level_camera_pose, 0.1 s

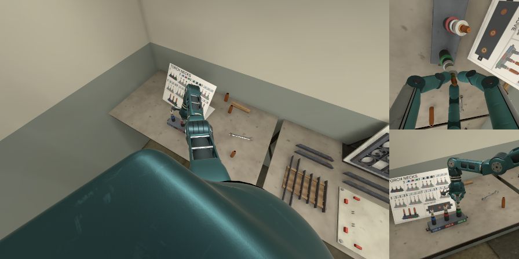R -14 711 511, 21 96 18, 74 -28 61, 15, tips 0 -16 152, 14 8 152, -14 8 152. Base. Camera 867, 0 85 53, 100 0 0
R496678378521596518574472561015t500500500i500500500m500500500 B500500500

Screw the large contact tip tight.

R496678378510596526535472589015t500499500m501500500
